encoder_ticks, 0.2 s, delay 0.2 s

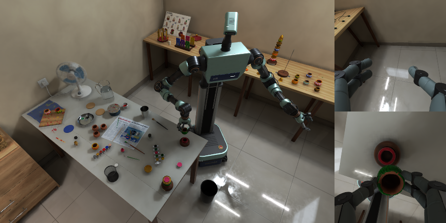R joints -20 48 128 45 -95 140, 319 -347 124, 2 1 -100, -38 -93 -2, 37, tips 0 -27 146, 12 26 146, -12 27 147. L joints -3 37 98 -15 -78 148, 479 595 158, 32 75 -59, 81 -54 -25, 66, tips 0 43 145, 12 -41 147, -12 -41 146. Torso joints 766. Base. Camera 1282 -606 1377, -69 9 -72, 17 99 -3
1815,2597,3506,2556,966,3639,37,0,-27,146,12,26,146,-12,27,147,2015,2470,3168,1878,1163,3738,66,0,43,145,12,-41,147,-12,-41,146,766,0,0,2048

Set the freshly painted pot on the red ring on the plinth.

1810,2597,3504,2553,961,3663,22,0,-13,142,12,15,144,-12,15,143,2015,2470,3168,1878,1163,3738,66,0,43,145,12,-41,147,-12,-42,147,766,0,0,2048
